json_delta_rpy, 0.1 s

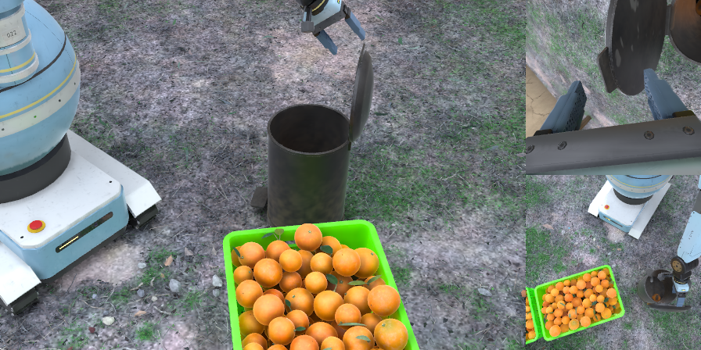R 739 617 643, 47 41 -78, -71 -35 -62, 74. Camera 1530 -606 1435, -50 57 -65, 75 66 0

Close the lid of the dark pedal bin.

{"arm": {"position": {"x": 1.0, "y": 0.7, "z": -1.6}}}
